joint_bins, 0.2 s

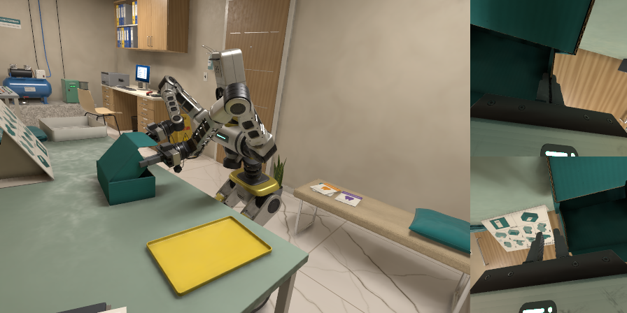R joints 140 36 -131 140 -141 73 118, 461 -143 141, 93 -1 -38, 1 100 -1, 20. L joints 138 16 -139 132 -150 78 140, 500 104 136, 98 3 -20, -4 100 -3, 2. Torso joints 228. Base. Camera 748 975 476, -57 -76 -31, -82 57 10

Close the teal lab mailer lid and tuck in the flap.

133 162 153 99 210 106 39 47 127 128 128 128 128 128 128 0 129 128 128 128
